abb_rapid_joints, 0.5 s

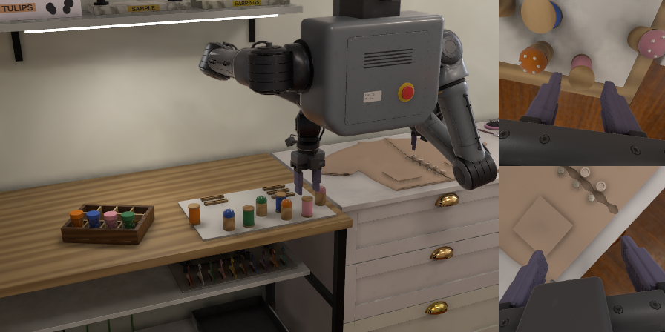R joints -24 12 14 135 62 -90 -28, 307 -471 149, 36 -31 -88, -64 -77 0, 94. L joints 87 7 -117 121 -67 -17 23, 260 25 100, 0 0 -100, 2 -100 0, 50. Torso joints 487. Camera -1267 833 812, 87 -35 -35, -38 -92 -2
T_ROB_R: MoveAbsJ [-23.5,11.8,14.1,135.0,62.5,-90.3,-27.7], vmax, fine, tool0;
T_ROB_R: g_MoveTo 94.0;
T_ROB_L: MoveAbsJ [87.0,6.7,-117.5,121.2,-67.2,-16.8,22.9], vmax, fine, tool0;
T_ROB_L: g_MoveTo 49.6;
Set_torso [487.3];

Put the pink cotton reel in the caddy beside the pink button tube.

T_ROB_R: MoveAbsJ [-23.5,11.7,14.1,134.9,62.5,-90.3,-27.8], vmax, fine, tool0;
T_ROB_L: MoveAbsJ [82.7,6.4,-120.8,116.6,-64.2,-20.3,18.5], vmax, fine, tool0;
